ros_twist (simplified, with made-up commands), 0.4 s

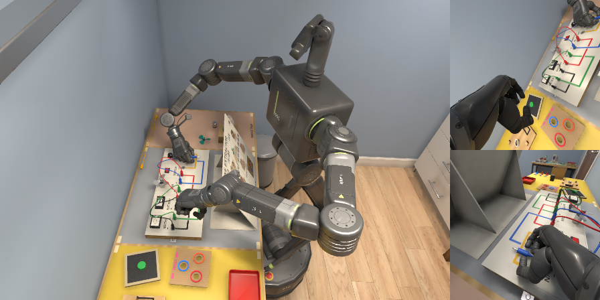R 357 -254 23, -51 13 -85, 26 97 -1, 11, tips 18 29 106, 18 65 108, 6 44 74, -10 41 66, -21 39 60. L 487 195 250, 19 8 -98, -65 76 -6, 9, tips 18 -30 106, 18 -64 108, 6 -44 74, -10 -40 66, -21 -39 59. Base. Camera 599 761 1118, -26 -66 -70, -94 33 4

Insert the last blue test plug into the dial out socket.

right_twist: {linear: {x: -0.001, y: 0.000, z: 0.000}, angular: {x: 0.00, y: 0.00, z: 0.00}}
right_gripper: {position: 0.004}
right_thumb: {thumb_x: 0.000, thumb_y: 0.013, thumb_z: 0.000}
right_index: {index_x: 0.000, index_y: -0.013, index_z: 0.000}
right_middle: {middle_x: 0.000, middle_y: 0.000, middle_z: 0.000}
right_ring: {ring_x: 0.000, ring_y: 0.000, ring_z: 0.000}
right_little: {little_x: 0.000, little_y: 0.000, little_z: 0.000}
left_twist: {linear: {x: -0.001, y: 0.000, z: 0.001}, angular: {x: 0.00, y: 0.00, z: 0.00}}
left_gripper: {position: 0.009}
left_thumb: {thumb_x: 0.000, thumb_y: 0.000, thumb_z: 0.000}
left_index: {index_x: 0.000, index_y: 0.000, index_z: 0.000}
left_middle: {middle_x: 0.000, middle_y: 0.000, middle_z: 0.000}
left_ring: {ring_x: 0.000, ring_y: 0.000, ring_z: 0.000}
left_little: {little_x: 0.000, little_y: 0.000, little_z: 0.000}
cmd_vel: {linear: {x: 0.000, y: 0.000}, angular: {z: 0.000}}
